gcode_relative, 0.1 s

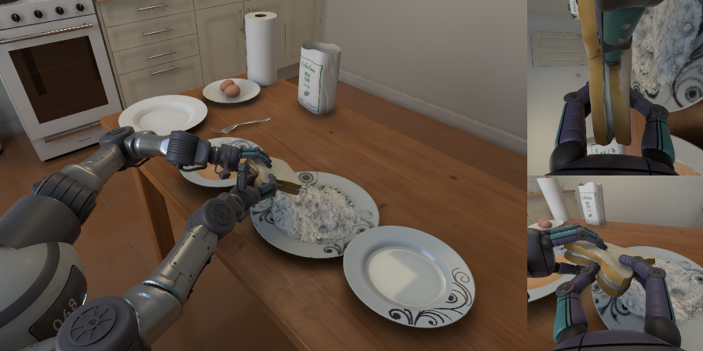R 372 291 120, 38 91 -16, 92 -38 5, 24, tips 0 -21 97, 8 9 96, -8 18 98. L 367 348 108, 95 12 -28, -28 0 -96, 11, tips 0 13 95, 8 -10 96, -8 -10 96. Camera 451 -275 559, -11 79 -60, 99 13 -2

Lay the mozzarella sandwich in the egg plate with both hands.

T1 G91 G1 X-0.8 Y0.2 Z0.0 A0.0 B0.0 C0.0 S8.9
T2 G91 G1 X-1.1 Y0.2 Z0.8 A0.0 B0.0 C0.0 S0.3
